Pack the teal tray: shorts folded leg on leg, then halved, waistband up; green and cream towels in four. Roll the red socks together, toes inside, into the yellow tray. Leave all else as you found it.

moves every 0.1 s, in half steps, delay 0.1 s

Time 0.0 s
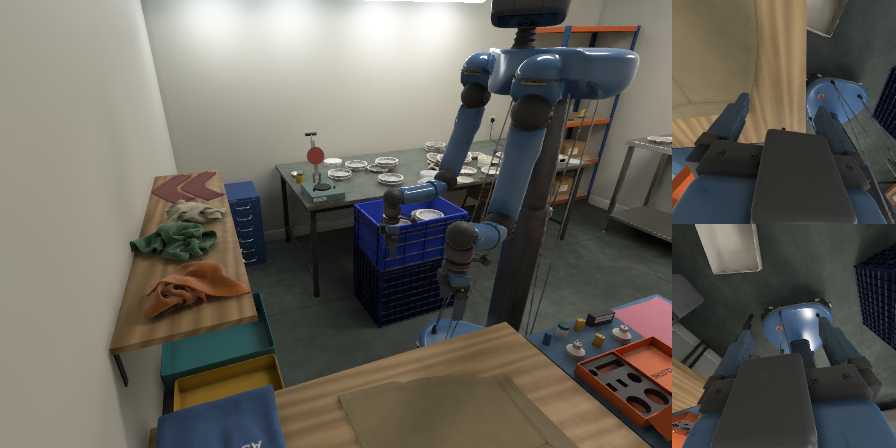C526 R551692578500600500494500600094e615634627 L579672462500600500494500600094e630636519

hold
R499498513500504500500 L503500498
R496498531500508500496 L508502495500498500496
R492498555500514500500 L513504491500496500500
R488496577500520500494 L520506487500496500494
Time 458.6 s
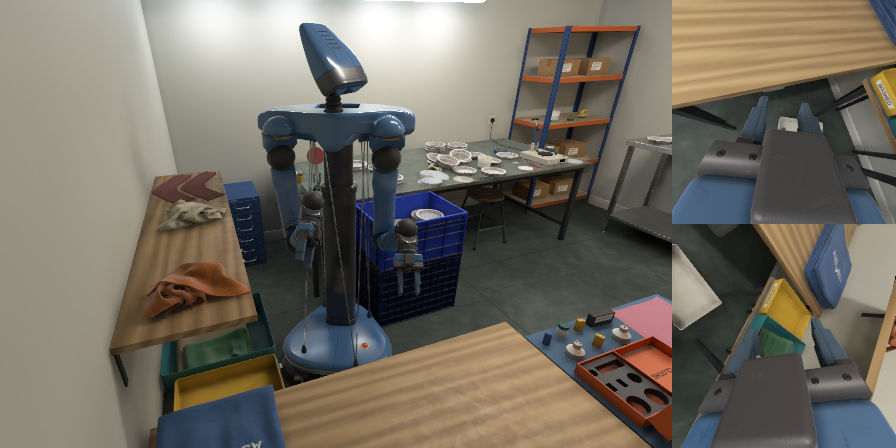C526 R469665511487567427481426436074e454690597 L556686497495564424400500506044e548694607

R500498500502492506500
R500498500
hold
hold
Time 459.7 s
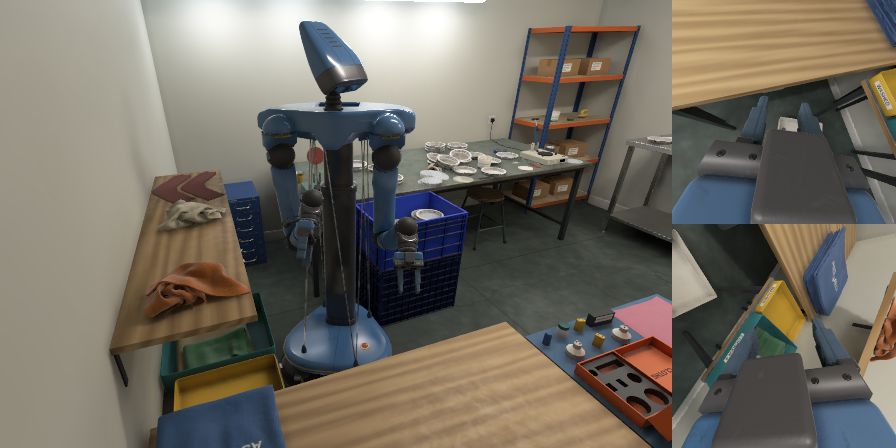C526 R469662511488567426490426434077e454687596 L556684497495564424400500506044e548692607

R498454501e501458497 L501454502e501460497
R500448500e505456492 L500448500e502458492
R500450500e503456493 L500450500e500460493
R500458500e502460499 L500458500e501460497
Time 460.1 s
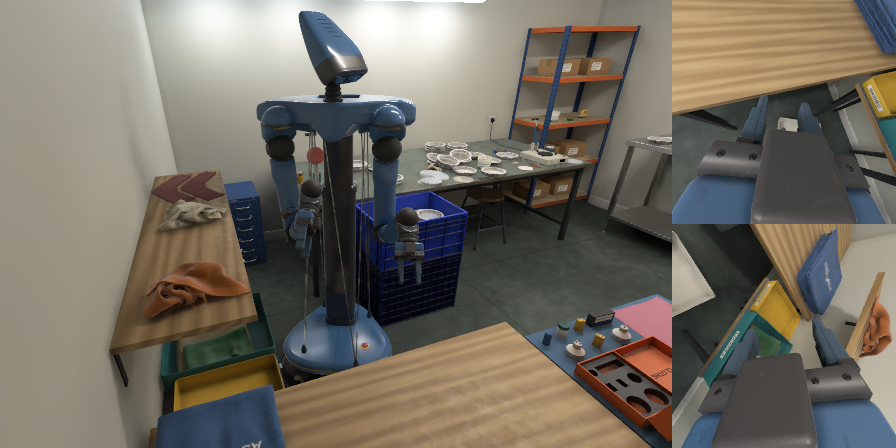C526 R469652511488567426490426434077e454678595 L556674497495564424400500506044e548683606

R500460500e500462500 L500460500e500460500
R501462502e499462503 L500462500e499460503
R501460502e499460503 L500460500e499460503
R500458500e500460500 L500460500e500460500
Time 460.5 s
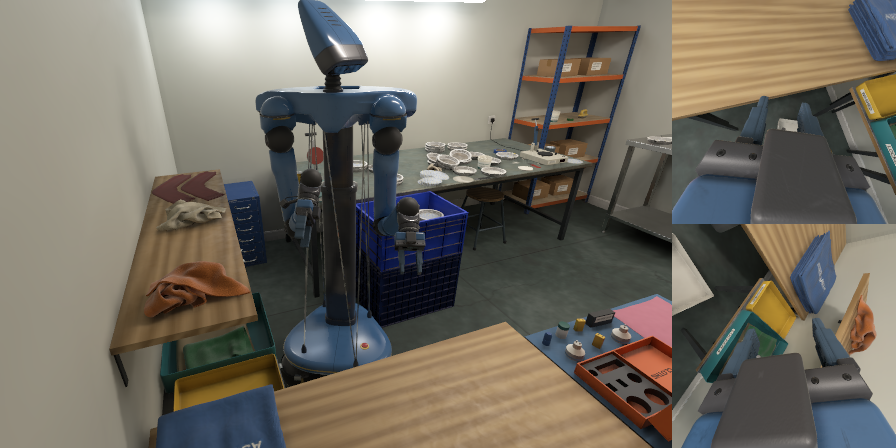C526 R469643511488567427490426434077e454669595 L556665497495564424400500506044e548674606

R500460500e498460501 L500460500e500460500
R500460500e498460501 L500460500e500460500
R500458500e500460500 L498458501e500460500
R500458500e500460500 L498460501e500460500
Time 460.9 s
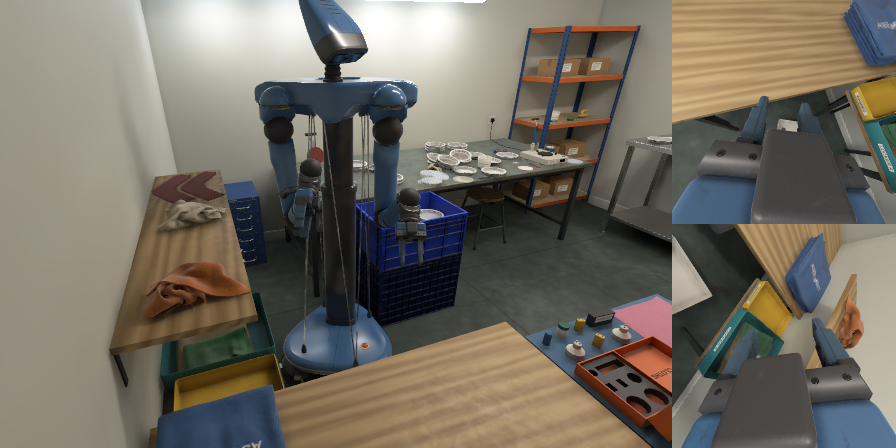C526 R469634511488567427490426434077e454660595 L556656497495564424400500506044e548665606

R500460500e498460501 L501460502e500460500
R500460500e498460501 L501458502e500460500
R500458500e498460501 L500458500e500460500
R500460500e499460503 L500460500e500460500
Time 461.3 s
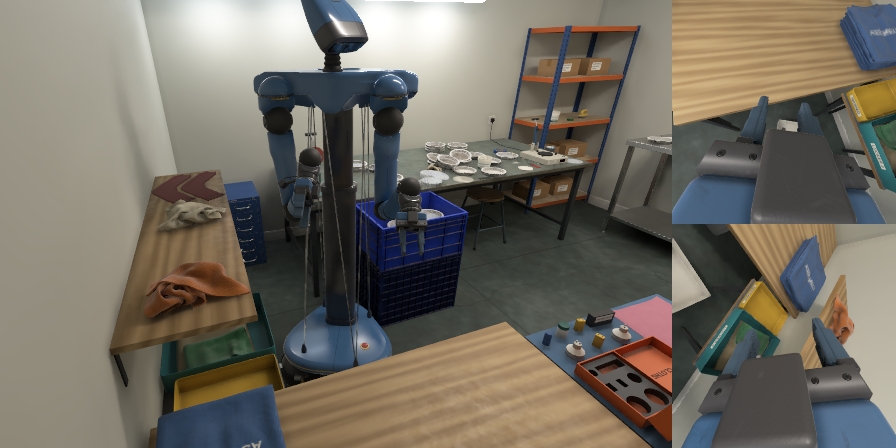C526 R469625511488567426490426434077e454651595 L556646497495564424400500506044e548656606

R500460500e498460501 L500460500e500460500
R500460500e498460501 L500460500e500460500
R500458500e498460501 L500460500e500460500
R498460501e499460503 L500460500e500460500
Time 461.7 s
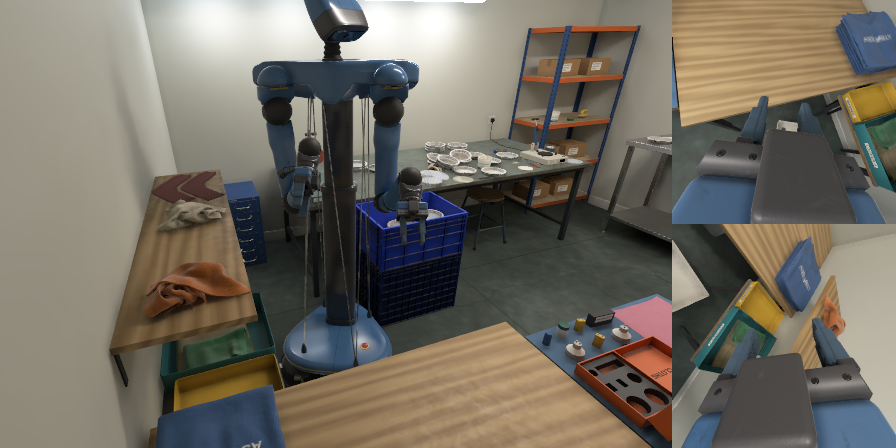C526 R469616511488567426490426434077e454642595 L556637497495564424400500506044e548647606

R498460501e498460504 L500462500e499460503
R500466500e495462508 L500466500e499460506
R501476502e495468510 L500474500e498464508
R501486502e495482508 L500486500e499478506
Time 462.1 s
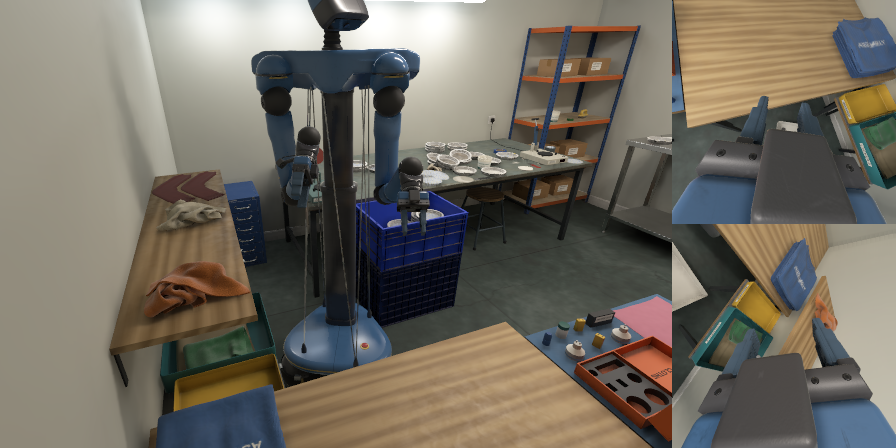C526 R469607511488567426490426434077e454633596 L556629497495564424400500506044e548638606

hold
hold
L500496500
B499500496
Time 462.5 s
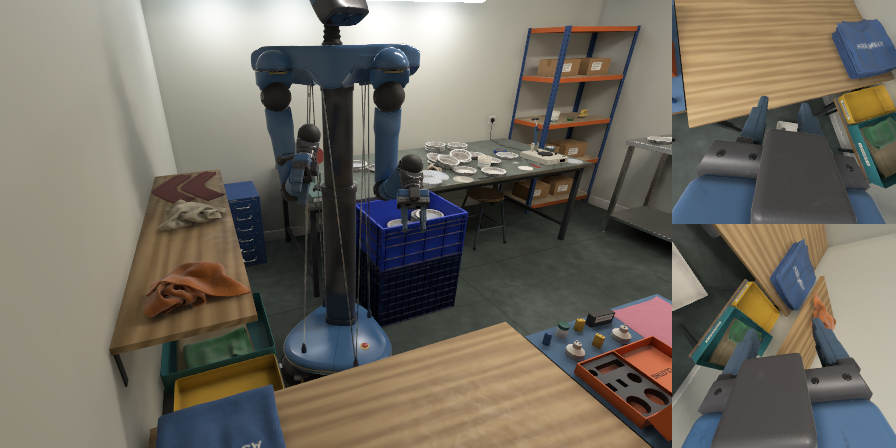C526 R469606511488567427490426434077e453631597 L556628497495564424400500506044e548635607

B498501488
B497501477
L499498503 B496502466
B495503455
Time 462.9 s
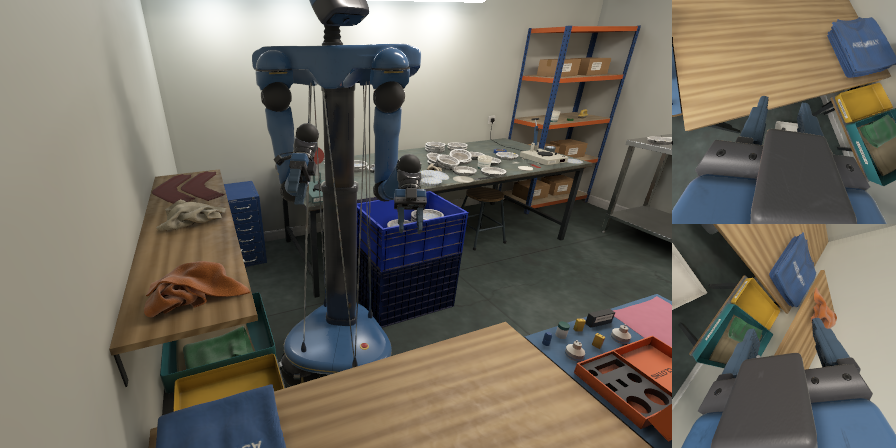C526 R465606513486567427488426434077e453630599 L552628496492564424400500510044e547635606

B494504446
B494504439
B493504433
B492504429
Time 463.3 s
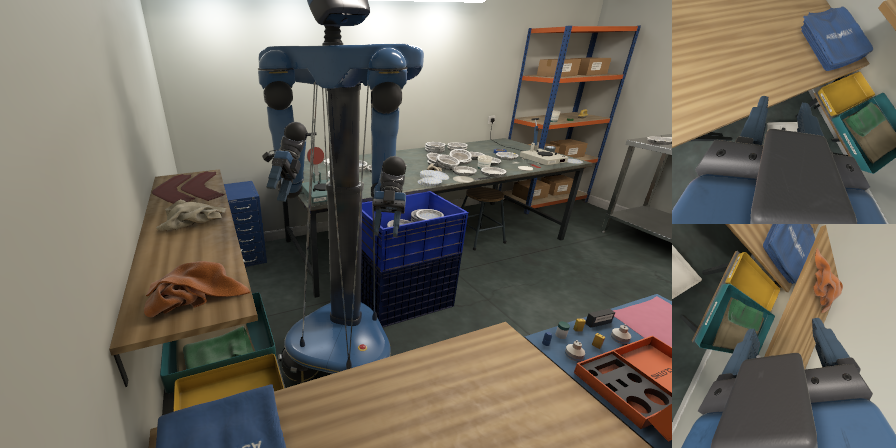C526 R447605522474567430477426437077e449630608 L530627491480564426403500526044e544635600

B491505425
B491505423
B492505423
B492505425
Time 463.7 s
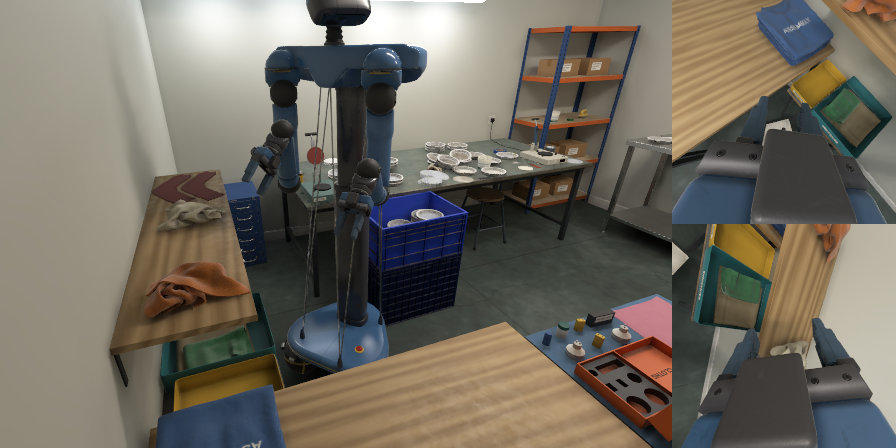C526 R425606539459567438463426444077e447630623 L499627490464564433412500547044e537635594

B492505429
B492504434
B493504440
B494503447
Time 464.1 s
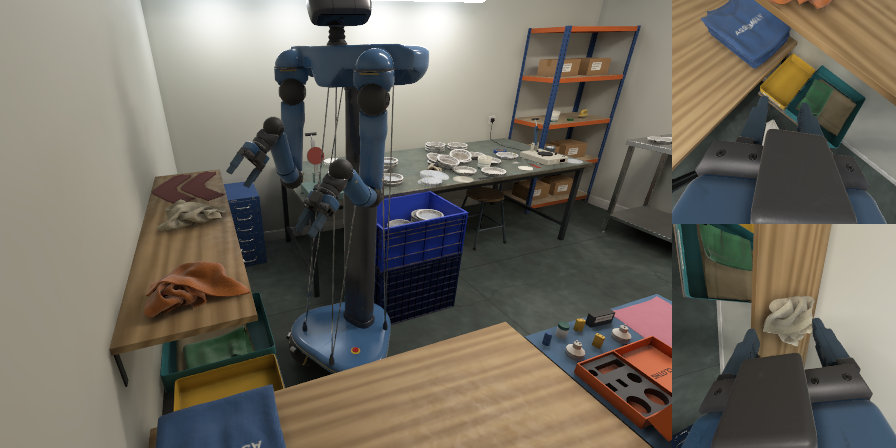C526 R409605561446567449452426453077e448630638 L470627497450564442424500565044e530635589

B496503456
B497502466
B497501477
B498500488
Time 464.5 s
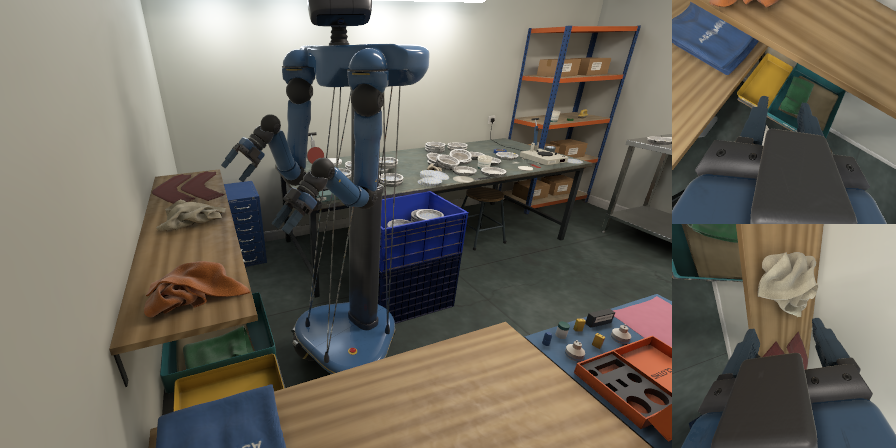C526 R401605576440567457446426461077e451630646 L452627504442564450434500575044e524635587

hold
hold
hold
hold
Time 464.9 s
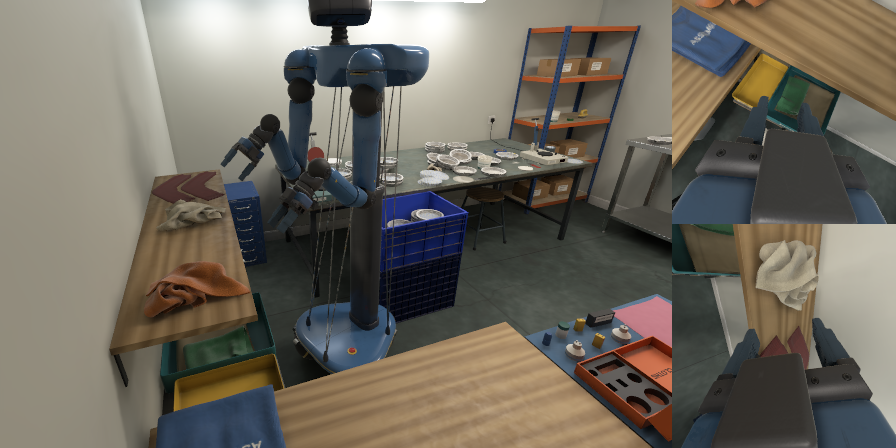C526 R400605578439567458445426462077e451630648 L450627505441564451436500577044e524635587

R505506497499502503500
R511514495497504507500
R517522494494504509500
R521526491491506513503
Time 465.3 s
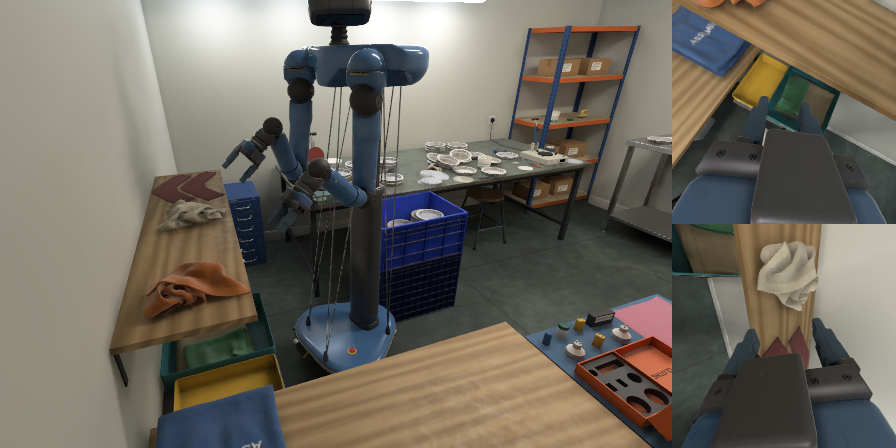C526 R401608577436564458447423464077e453631650 L450627505441564451436500577044e524635587

R522530490491508515500
R520532487491508515505
R515532486493508514500
R512532485491508513500
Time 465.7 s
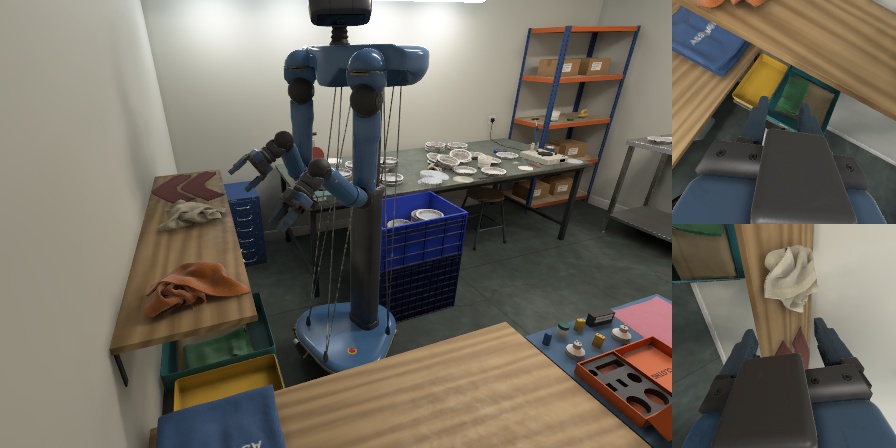C526 R406614575427554458454416473082e458634659 L450627505441564451436500577044e524635587

R511534484490508514500
R509534485491508515503
R506534484493506514500
R503536482494506513500
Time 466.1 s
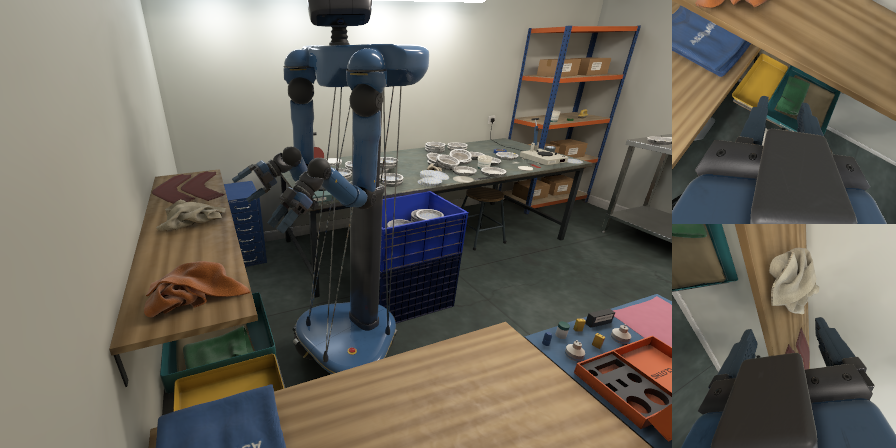C526 R408622571419542460462409481085e459634665 L450627505441564451436500577044e524635587

R503536482496506512500
R501534480496506512500
R499534479494504513500
R497534481494504513503
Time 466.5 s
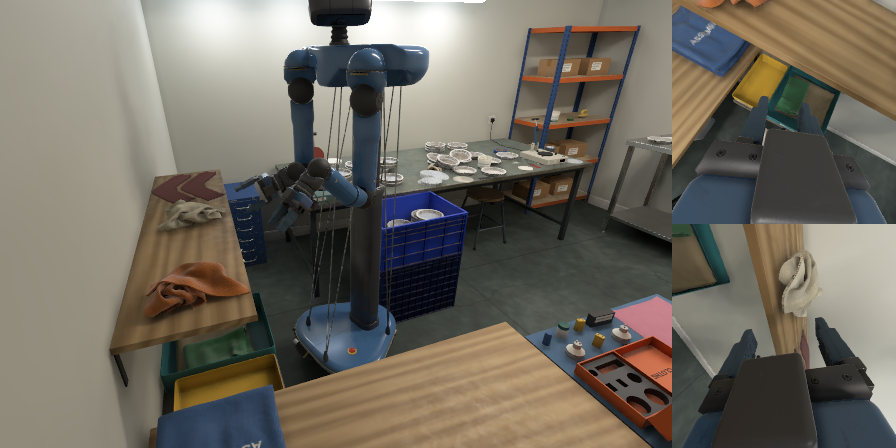C526 R408630567413532462470405487085e460634666 L450627505441564451436500577044e524635587

R496532483494506513500
R492528484494506516500
R480522484496506512500
R470514483497504507500
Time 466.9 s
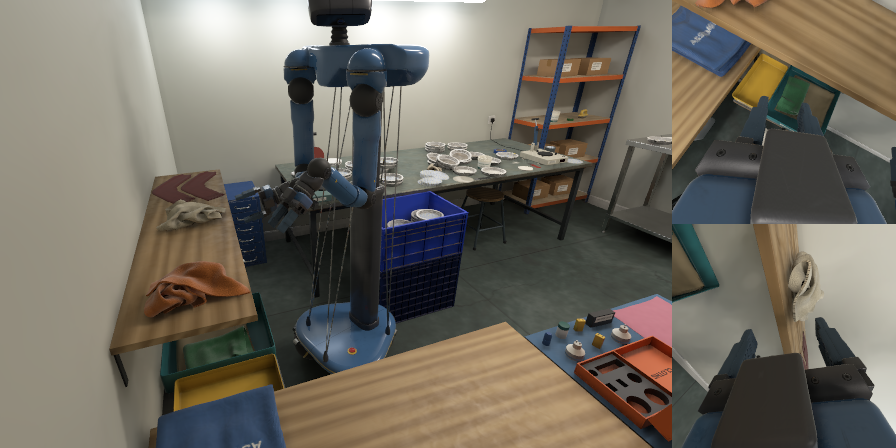C526 R407637563409521465481402492088e460634664 L450627505441564451436500577044e524635587

R464510485
R461506484498500501500
R460504485
R461502487
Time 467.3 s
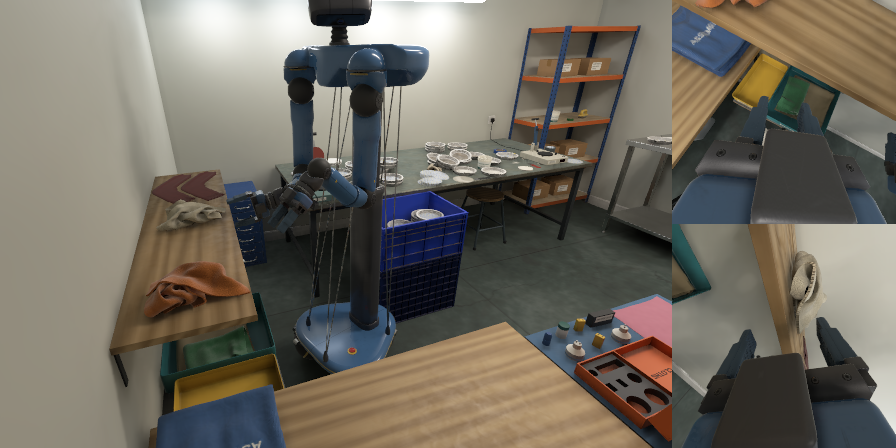C526 R398639559408518466483402494088e459634659 L450627505441564451436500577044e524635587

R469500489
R478500492
R491500497
R497498499
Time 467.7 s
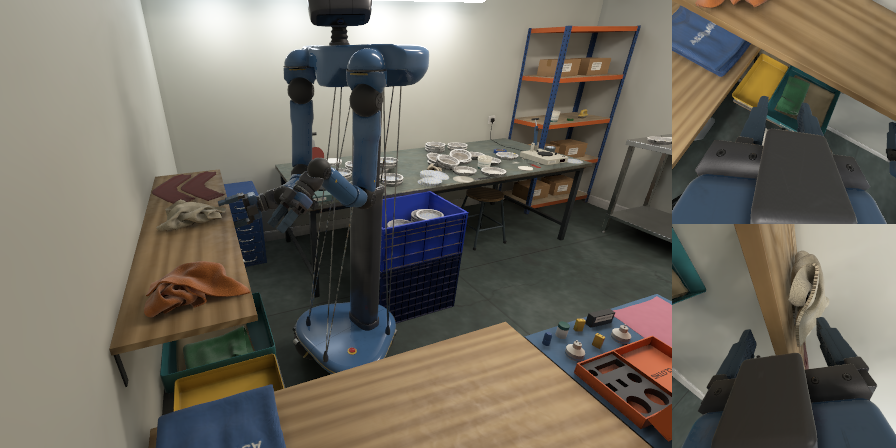C526 R392639557408518466483402494088e457633656 L450627505441564451436500577044e524635587

hold
hold
R500504500499500503500
R500510500
R500516500
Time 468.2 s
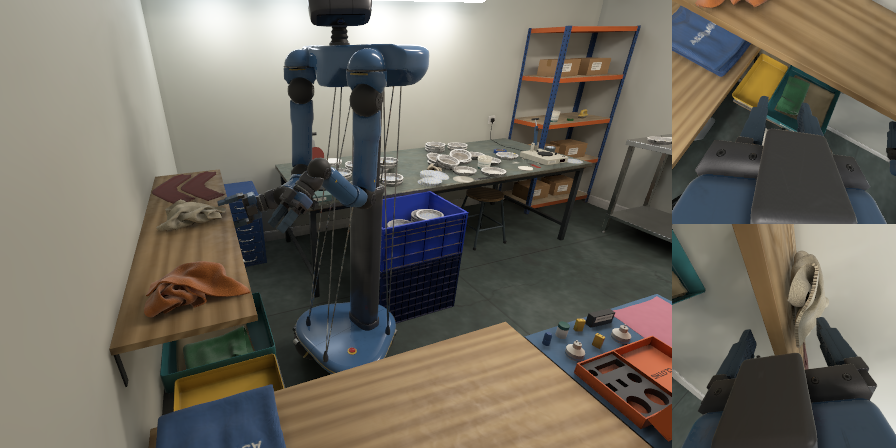C526 R392639557408517466484401494088e457633656 L450627505441564451436500577044e524635587

R500518500
R500518500
R500520500
R500516500
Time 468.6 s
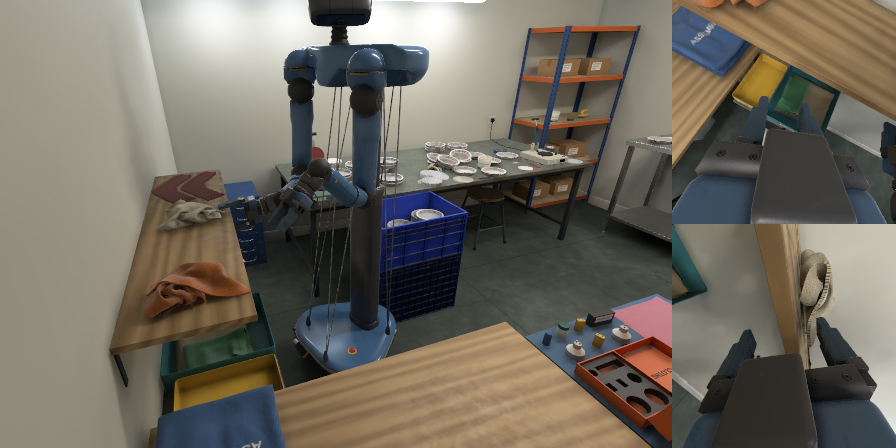C526 R392643557408517466484401494088e457633656 L450627505441564451436500577044e524635587

R500510500
R500506500
hold
hold
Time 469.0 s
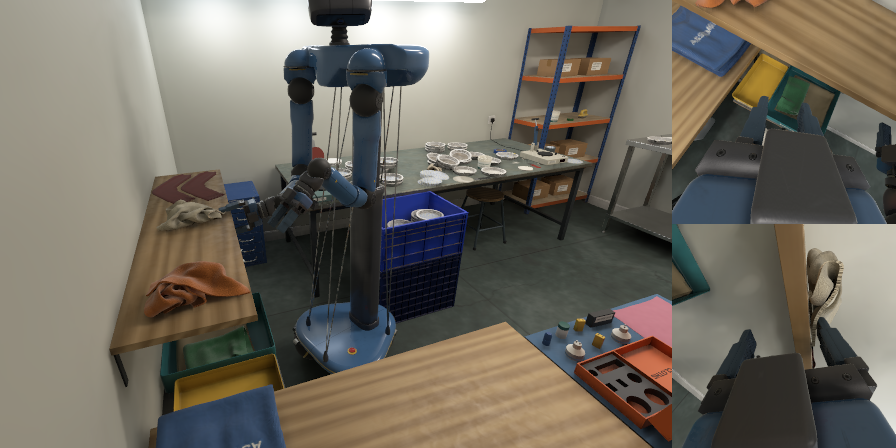C526 R392646557408517466484401494088e457633656 L450627505441564451436500577044e524635587

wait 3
R500502500
hold
R501502502
R501502502
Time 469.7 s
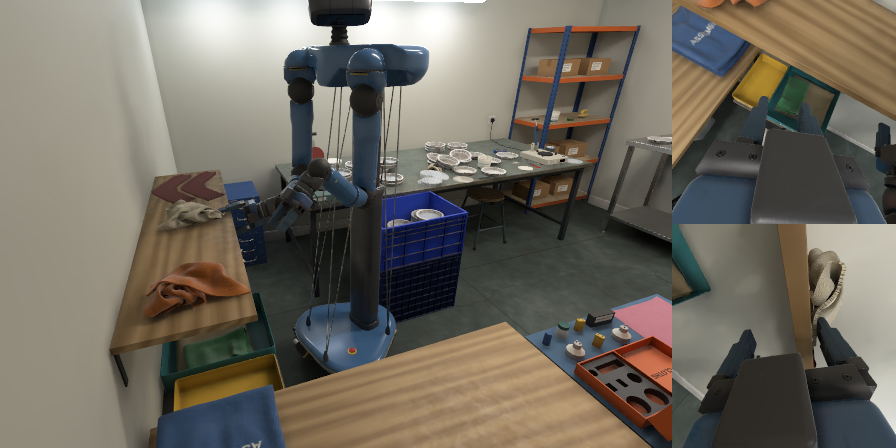C526 R392647557408517466484401494088e457633656 L450627505441564451436500577044e524635587

R500504500
hold
R500502500
R500504500
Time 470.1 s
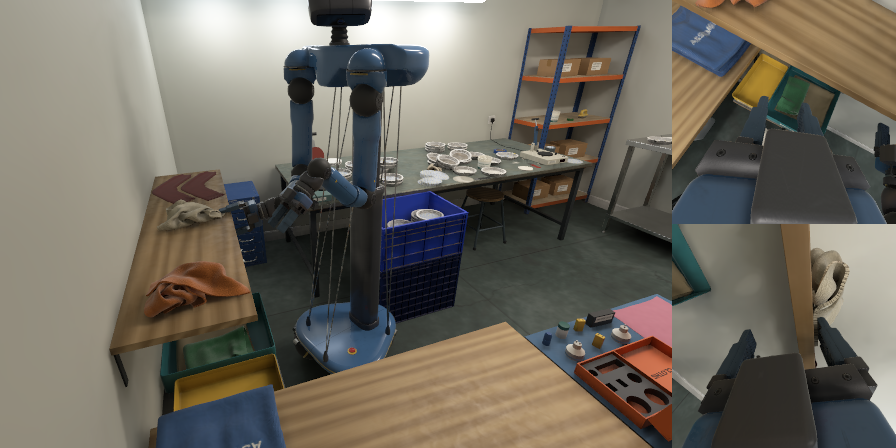C526 R392647557408517466484401494088e457633656 L450627505441564451436500577044e524635587

R500504500
R500504500
R500506500
R500500500500500500500
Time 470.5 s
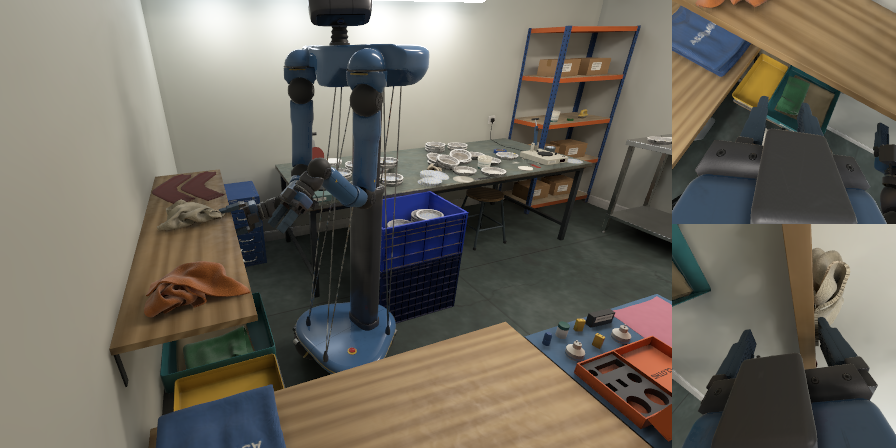C526 R392647557408516466485401495089e457633656 L450627505441564451436500577044e524635587

hold
hold
hold
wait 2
R504502502503498498500
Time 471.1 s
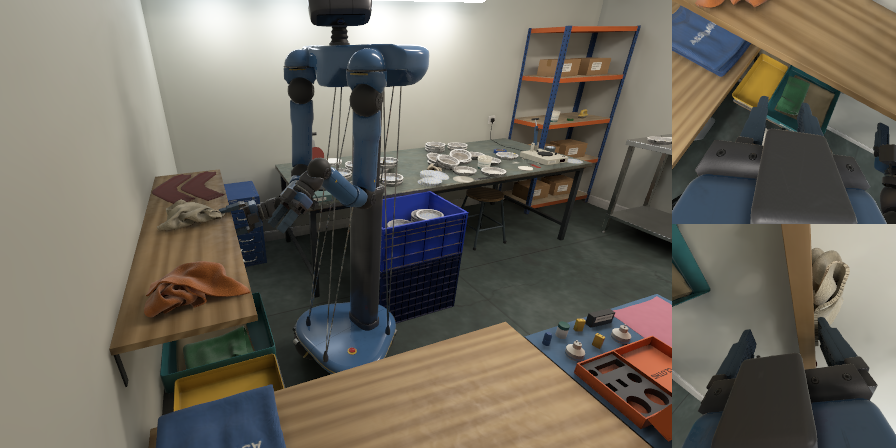C526 R392647557407516466485401495089e457633656 L450627505441564451436500577044e524635587

R507502503
R508504505
R510504505501500497500
R513502506
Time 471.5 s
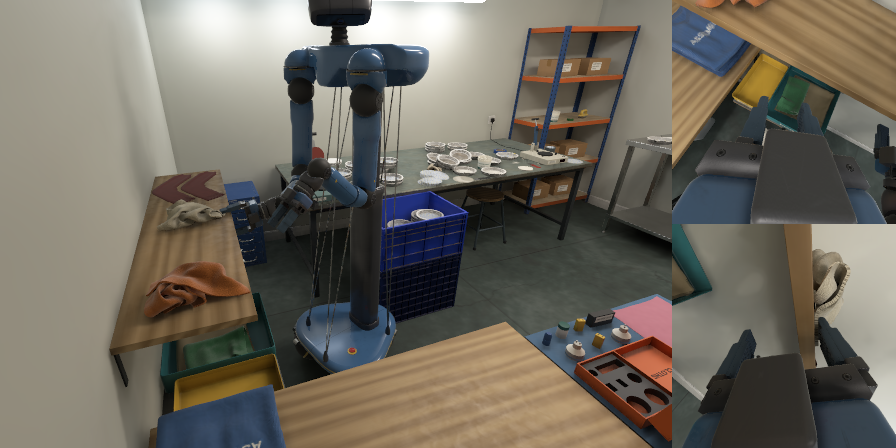C526 R393647557408517465484401493089e458633657 L450627505441564451436500577044e524635587

R513502506
R513502506
R513502506
R513502506
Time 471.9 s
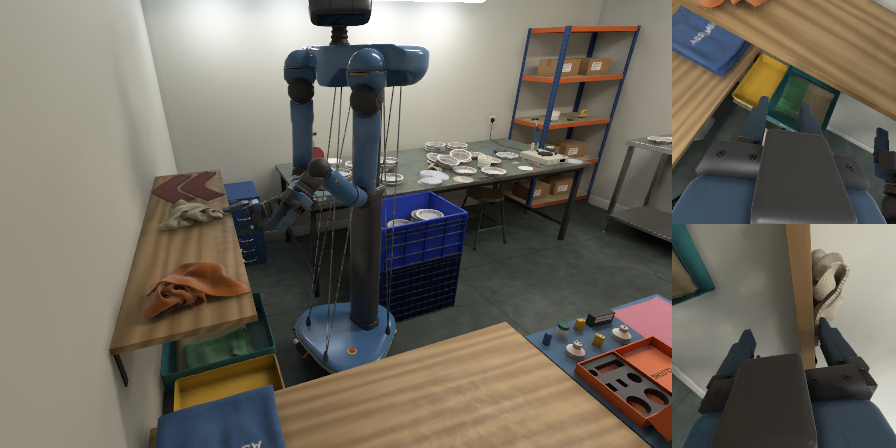C526 R395647558408518465483402493089e458633658 L450627505441564451436500577044e524635587

R513502506
R513502506
R513502506
R513502506
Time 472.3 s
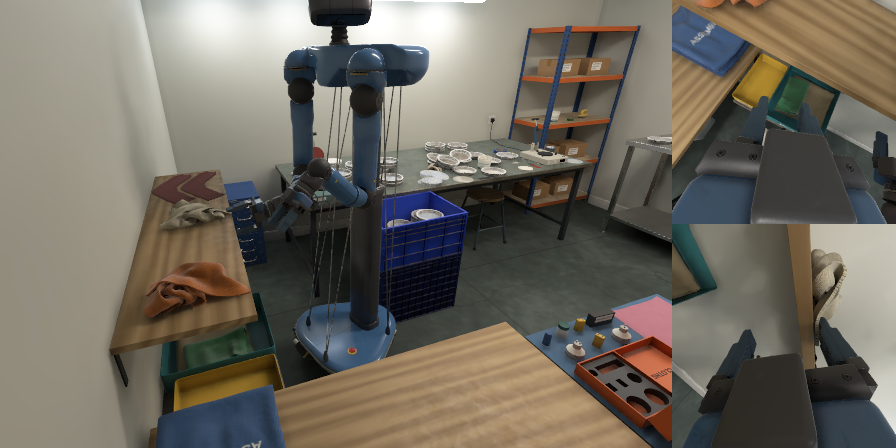C526 R398647559408518465483402493089e459634659 L450627505441564451436500577044e524635587

R513502506
R512502504
R512502504
R512502504
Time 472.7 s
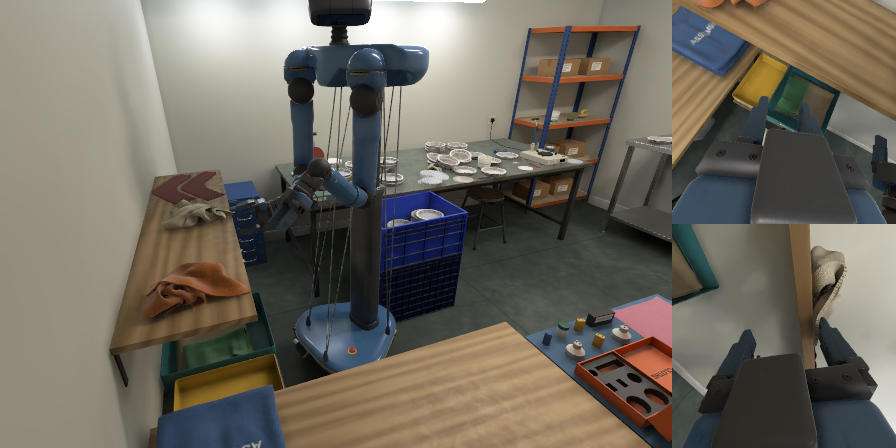C526 R401647560408518465483402493089e459634660 L450627505441564451436500577044e524635587

R509502503
hold
hold
hold
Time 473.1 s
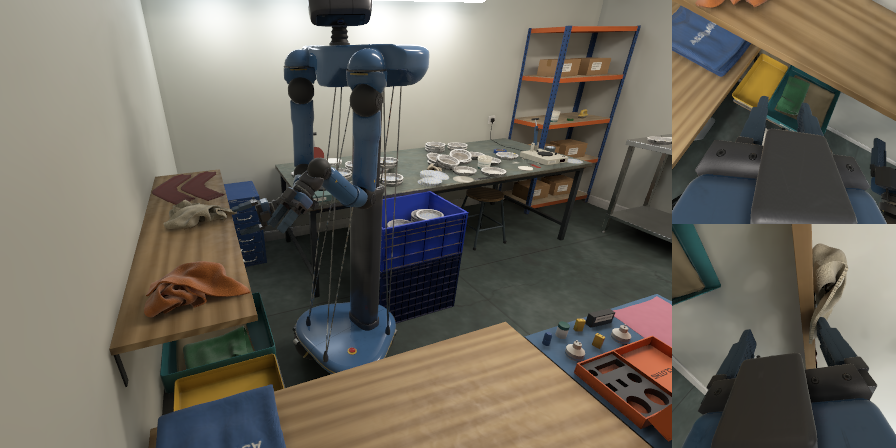C526 R403648561408518465483402493088e460634661 L450627505441564451436500577044e524635587

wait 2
R500496500500500500496
R497494499500500500488
R497492499
R499492498498500501480
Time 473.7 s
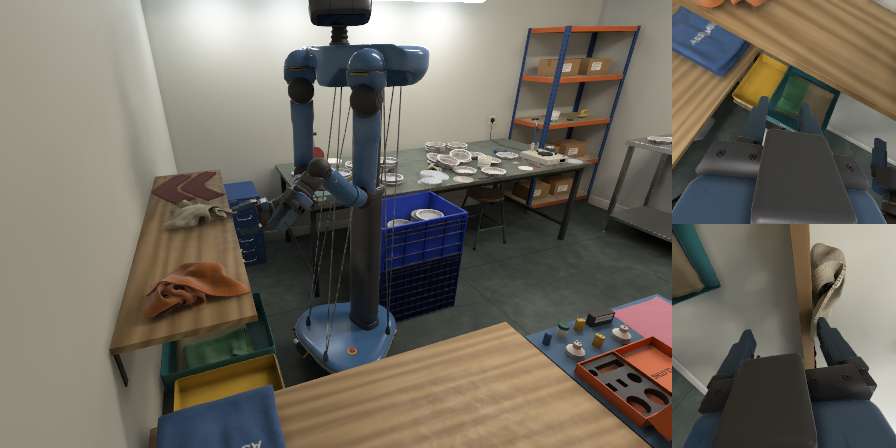C526 R402647561408518465483402493088e459634661 L450627505441564451436500577044e524635587

R499490498
R497490499500500500492
R497490499
R497490499500502500492
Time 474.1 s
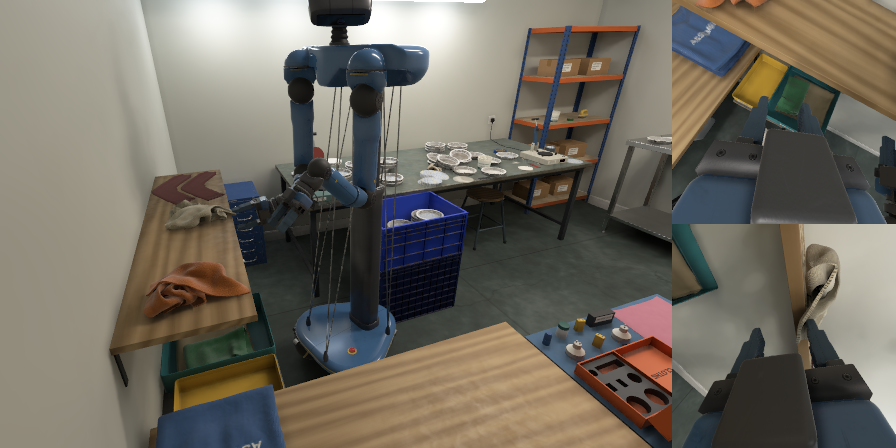C526 R402645560408518465483402494060e459634661 L450627505441564451436500577044e524635587

R497488499
R497490499500500500492
R497490499
R498490501500500500491
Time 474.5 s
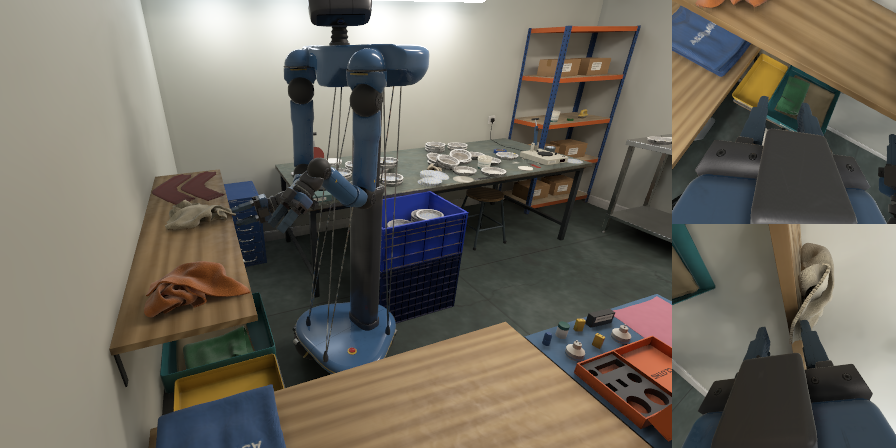C526 R401643560408518466483402494044e459634660 L450627505441564451436500577044e524635587

R497490499
R497492499500500500491
R499490498
R499490498500500500490
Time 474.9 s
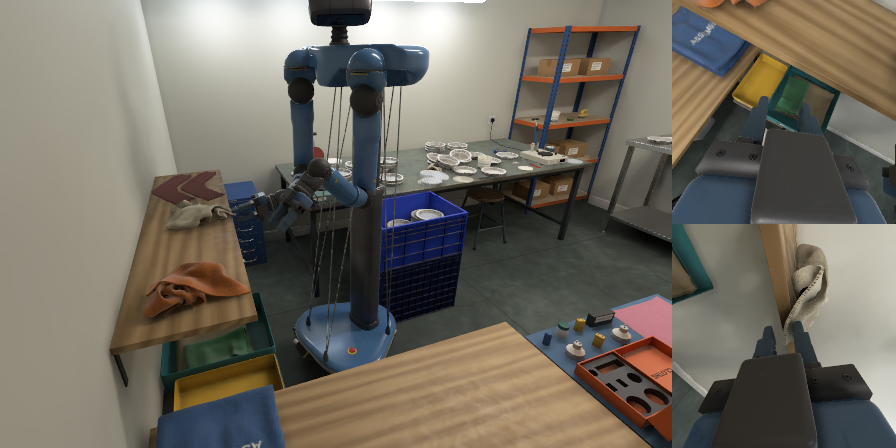C526 R401640560408518466483402494026e459634660 L450627505441564451436500577044e524635587

R497490499
R497490499500500500492
R497490499
R498490501500500500495
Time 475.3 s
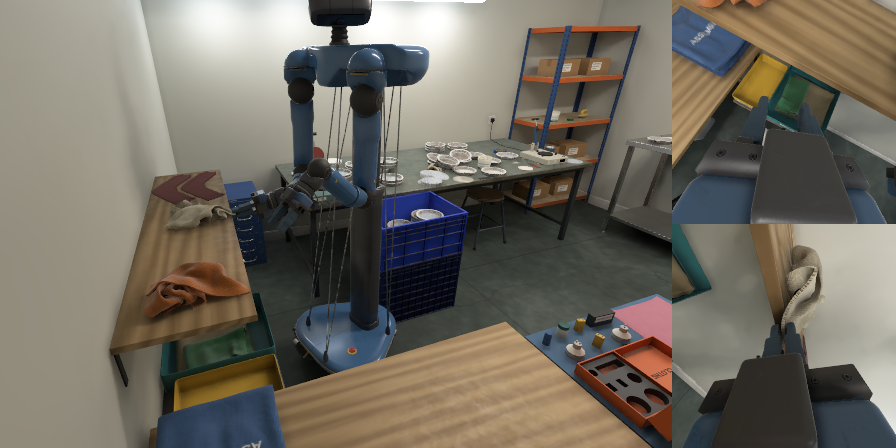C526 R401638560408518466483402494007e459634660 L450627505441564451436500577044e524635587

R498492501
R497496499
hold
R500498500
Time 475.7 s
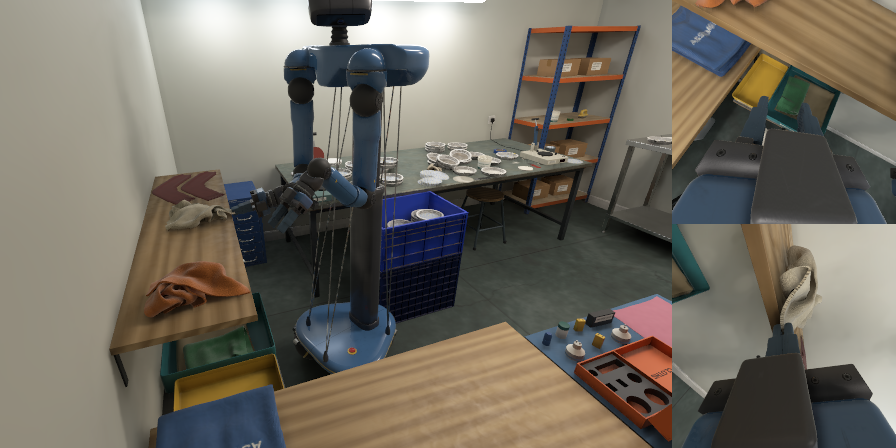C526 R400637560408518466483402494003e459634660 L450627505441564451436500577044e524635587

hold
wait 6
R504500502
R508500502
R512498504
